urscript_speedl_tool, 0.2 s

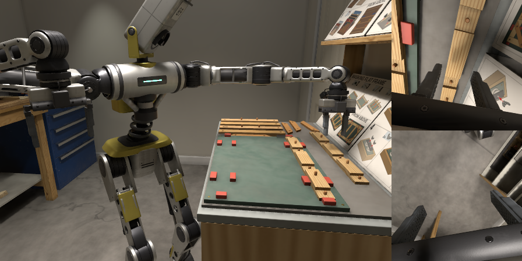R -319 188 598, 0 100 0, 80 0 60, 110. L 504 293 917, -2 99 -14, 99 0 -14, 50. Base. Camera 1234, -1 29 96, 100 2 0

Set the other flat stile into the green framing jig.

speedl(in_tool([0.000, 0.000, 0.000, 0.00, 0.00, 0.00]), a=5) # right
rq_move(0) # right
speedl(in_tool([0.018, 0.005, 0.119, 0.00, 0.00, 0.00]), a=5) # left
rq_move(138) # left
set_base([0.000, 0.000, 0.00])
